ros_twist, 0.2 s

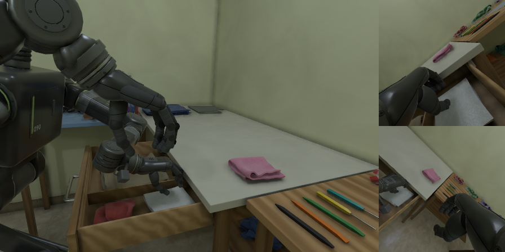R 440 -340 1002, 8 4 -100, 91 41 9, 34, tips 16 24 124, 21 73 125, 4 75 125, -13 77 121, -27 79 110. L 507 -90 768, 46 12 -88, -85 -22 -47, 32, tips 15 -24 124, 21 -70 125, 4 -70 126, -12 -70 122, -28 -72 109. Base. Camera 474 -700 1139, 13 96 -26, 99 -12 4

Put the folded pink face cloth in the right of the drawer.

right_twist: {linear: {x: 0.006, y: -0.003, z: -0.006}, angular: {x: 0.00, y: 0.00, z: 0.00}}
right_gripper: {position: 0.044}
right_thumb: {thumb_x: 0.001, thumb_y: -0.031, thumb_z: 0.001}
right_index: {index_x: 0.000, index_y: 0.017, index_z: 0.001}
right_middle: {middle_x: 0.000, middle_y: 0.000, middle_z: 0.000}
right_ring: {ring_x: 0.000, ring_y: 0.000, ring_z: 0.000}
right_little: {little_x: 0.000, little_y: 0.000, little_z: 0.000}
left_twist: {linear: {x: -0.037, y: -0.005, z: 0.064}, angular: {x: -0.05, y: 0.27, z: -0.06}}
left_gripper: {position: 0.032}
left_thumb: {thumb_x: 0.000, thumb_y: 0.000, thumb_z: 0.000}
left_index: {index_x: 0.000, index_y: 0.000, index_z: 0.000}
left_middle: {middle_x: 0.000, middle_y: 0.000, middle_z: 0.000}
left_ring: {ring_x: 0.000, ring_y: 0.000, ring_z: 0.000}
left_little: {little_x: 0.000, little_y: 0.000, little_z: 0.000}
cmd_vel: {linear: {x: 0.000, y: 0.000}, angular: {z: 0.00}}
